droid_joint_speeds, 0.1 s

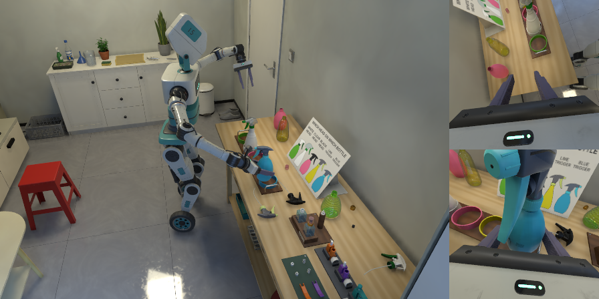R joints 64 75 -81 53 -26 52 -85, 582 -553 117, 71 44 -55, 52 -85 -1, 86. L joints 98 52 -72 108 -77 82 -23, 476 138 309, 26 -42 -87, -96 -18 -20, 56. Torso joints 381. Base. Camera 439 -1979 1239, -5 82 -57, 100 5 -2

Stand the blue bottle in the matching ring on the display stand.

[-0.02, -0.34, 0.02, -0.31, -0.03, -0.04, -0.03, 0.37, 0.00, -0.01, 0.00, -0.01, 0.00, 0.00, 0.00, 0.56, 0.000, 0.000, 0.000, 0.00]
